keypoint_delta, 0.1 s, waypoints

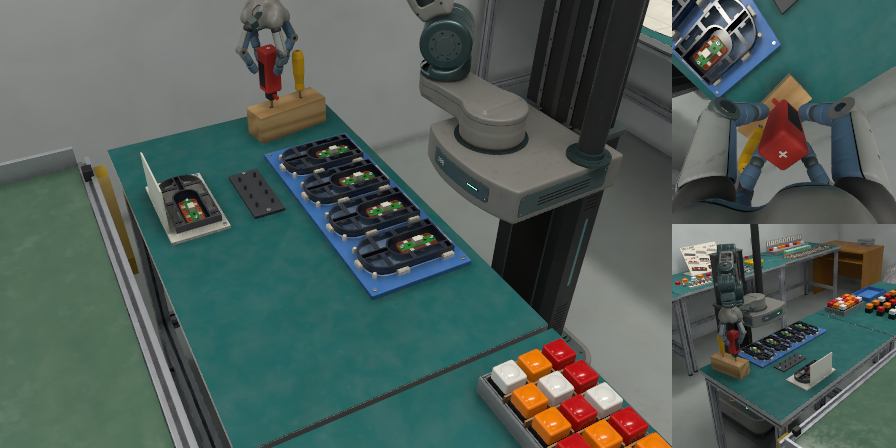R -166 684 1479, 0 100 0, -58 0 82, 60, tips 0 -40 157, 39 0 157, 0 40 157, -39 0 157. Base. Camera 1675, -1 62 78, 100 1 0

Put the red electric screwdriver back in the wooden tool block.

R500480500496501503503501497t500500500i501500500m500499500r500500500 B500500500
